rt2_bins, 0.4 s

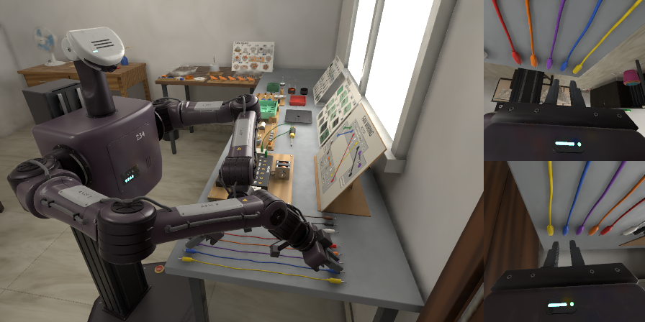R 724 31 44, 65 29 -70, -40 92 0, 21. L 331 -51 53, -65 -28 -71, 40 -92 0, 21. Base. Camera 699 -528 657, -34 79 -50, 92 39 -1

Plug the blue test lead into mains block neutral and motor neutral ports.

0 126 131 119 126 128 128 207 127 129 116 128 128 130 207 128 128 128
